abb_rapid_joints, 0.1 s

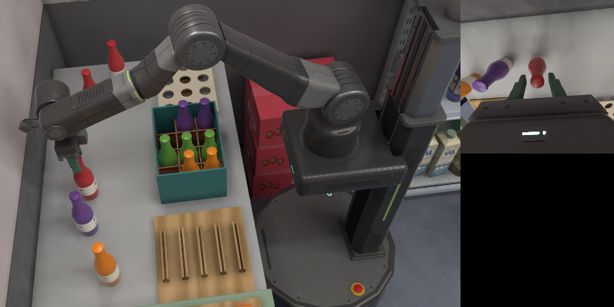R joints -7 61 48 0 71 6, 740 17 151, 0 0 -100, 1 -100 0, 46. Torso joints 473. Base. Camera 453 873 1238, -8 -60 -79, -99 14 0
MoveAbsJ [-6.9,60.6,48.1,-0.1,71.2,6.5], vmax, fine, tool0;
g_MoveTo 46.2;
Set_torso [472.7];
Set_base [0.0,0.0,0.0];

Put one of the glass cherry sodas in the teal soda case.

MoveAbsJ [-7.0,61.1,48.5,-0.1,70.2,6.5], vmax, fine, tool0;
Set_base [-0.2,-0.1,0.0];
